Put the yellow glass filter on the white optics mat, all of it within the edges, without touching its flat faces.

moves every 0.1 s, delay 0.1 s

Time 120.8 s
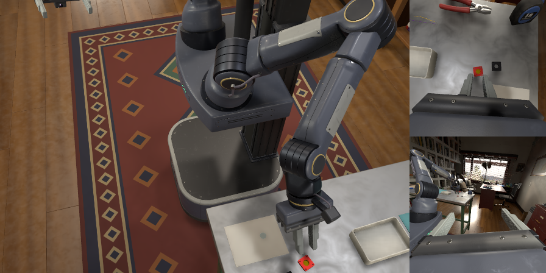C554 R406654466545507411413479455110e439609548 L556705318514590459405500469023e583621405

L502508493515500505500
L502508494515500506500
L502508496515500505500
L501508497515500505500
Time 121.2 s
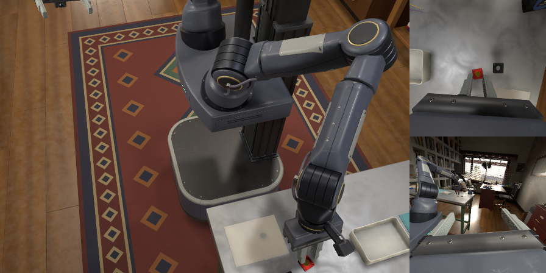C554 R406654466545507411413479455110e439609548 L557708316506598481405500469023e584629395

L501507498513500504500
L501506499511500504500
L501505501508500503500
L500504501505500502500
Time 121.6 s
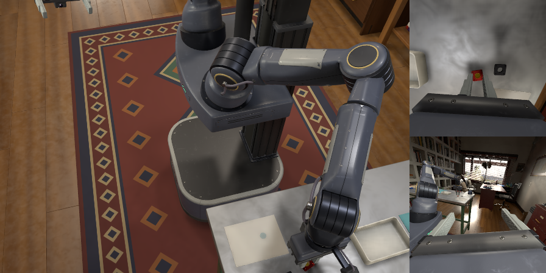C554 R406654466545507411413479455110e439609548 L557711315501600498405500469023e583635388

hold
hold
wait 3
L501499501
hold
